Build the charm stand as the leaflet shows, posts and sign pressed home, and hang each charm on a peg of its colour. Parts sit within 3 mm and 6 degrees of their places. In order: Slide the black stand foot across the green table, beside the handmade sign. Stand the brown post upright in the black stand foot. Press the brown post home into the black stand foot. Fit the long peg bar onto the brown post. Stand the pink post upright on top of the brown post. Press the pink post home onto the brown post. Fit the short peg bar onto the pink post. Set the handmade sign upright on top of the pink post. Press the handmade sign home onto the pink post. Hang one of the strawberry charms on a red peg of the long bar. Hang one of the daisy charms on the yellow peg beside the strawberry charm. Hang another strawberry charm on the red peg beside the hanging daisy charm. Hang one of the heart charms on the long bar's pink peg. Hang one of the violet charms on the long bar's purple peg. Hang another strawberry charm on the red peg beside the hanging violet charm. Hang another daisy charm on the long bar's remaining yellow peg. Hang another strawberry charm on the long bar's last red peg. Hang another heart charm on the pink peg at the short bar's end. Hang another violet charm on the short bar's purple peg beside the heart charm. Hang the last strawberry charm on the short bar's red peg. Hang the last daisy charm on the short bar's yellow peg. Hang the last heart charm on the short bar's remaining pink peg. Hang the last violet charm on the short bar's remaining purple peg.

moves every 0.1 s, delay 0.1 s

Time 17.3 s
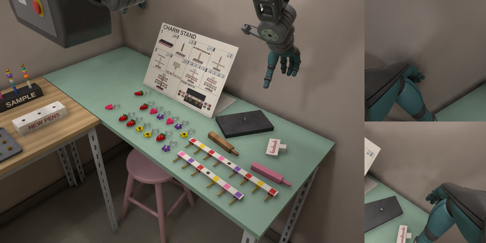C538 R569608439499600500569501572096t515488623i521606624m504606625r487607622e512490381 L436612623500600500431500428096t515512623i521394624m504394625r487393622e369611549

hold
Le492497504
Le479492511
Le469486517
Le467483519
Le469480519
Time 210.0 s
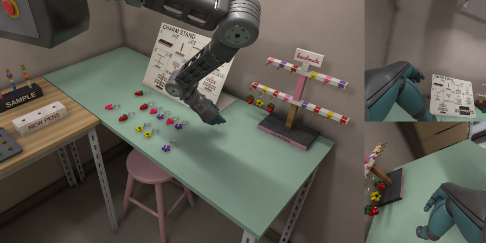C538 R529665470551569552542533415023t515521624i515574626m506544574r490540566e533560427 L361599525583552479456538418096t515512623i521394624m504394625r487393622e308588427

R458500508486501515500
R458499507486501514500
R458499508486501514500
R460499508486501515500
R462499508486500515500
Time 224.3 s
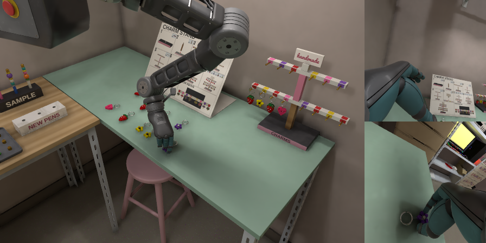C538 R483675437501600500536500407014t515527624i515569625m506544565r490541558e530568428 L361599525583552479456538418096t515512623i521394624m504394625r487393622e308588427

R526482499511501491500t501513497m500501499r500501499
R534485499513501488500
R538487499514502487500
R541490501515502487500
R542492500515501487500
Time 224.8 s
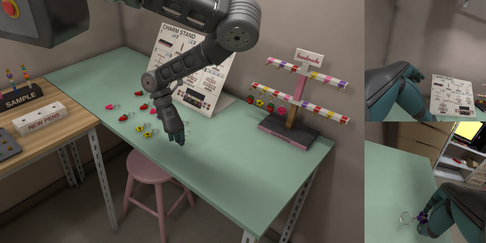C538 R499667438518596520535512407015t515527624i515568625m506544563r490542557e533557415 L361599525583552479456538418096t515512623i521394624m504394625r487393622e308588427

R543494500514501486500
R544495500514501486500
R546496501514501486500
R548497500514501487500
R549499501515501487500
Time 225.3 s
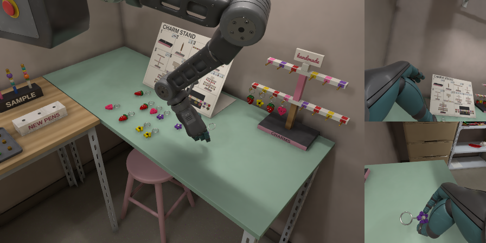C538 R522664439539582542538527411015t515527624i515568625m506544563r490542557e532550404 L361599525583552479456538418096t515512623i521394624m504394625r487393622e308588427

R550499502515501486500
R550500502514500486500
R551500502514500486500
R551500502514500487500
R552499502514500487500e501504507
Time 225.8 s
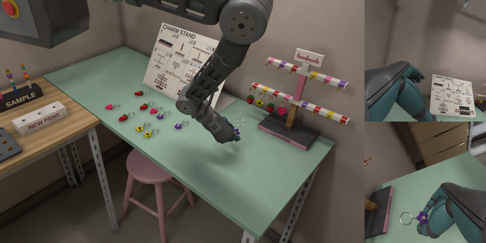C538 R549663441556558559545539420015t515527624i515568625m506544563r490542557e532549402 L361599525583552479456538418096t515512623i521394624m504394625r487393622e308588427

R552499503514500487500
R552497504515500486500
R551497503514500487500
R551494503514499487500
R550491503514499487500
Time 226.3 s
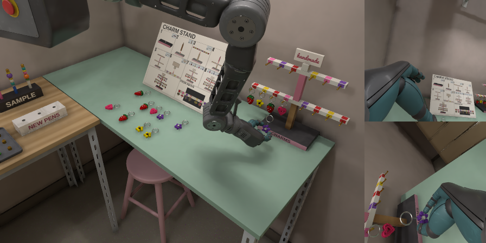C538 R575660443566527570555546431015t515527624i515568625m506544563r490542557e532554407 L361599525583552479456538418096t515512623i521394624m504394625r487393622e308587427

R547489504514499487500
R538489504511499490500
R528491503508500493500
R515495500504500496500
R505498500502500498500
